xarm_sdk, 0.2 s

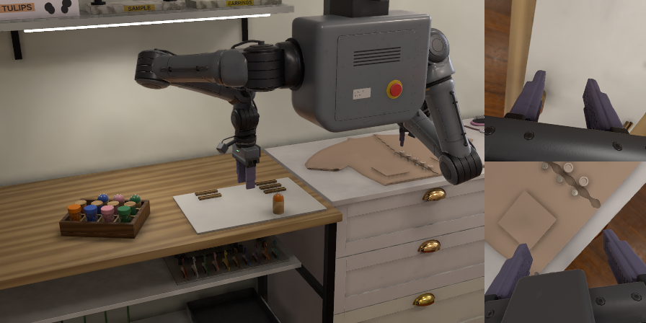R 307 -470 149, 36 -31 -88, -64 -77 0, 94. L 306 187 117, 0 0 -100, 100 7 0, 50. Camera -1267 833 812, 87 -35 -35, -38 -92 -2
right.set_servo_cartesian([306.9, -470.5, 149.0, 179.8, -28.6, -39.9])
right.set_gripper_position(850)
left.set_servo_cartesian([306.5, 187.2, 117.1, -179.9, -0.2, 93.8])
left.set_gripper_position(449)

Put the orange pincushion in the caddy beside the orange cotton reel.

right.set_servo_cartesian([306.7, -470.5, 149.0, 179.8, -28.5, -39.9])
left.set_servo_cartesian([288.4, 139.1, 116.5, -180.0, 0.1, 92.3])
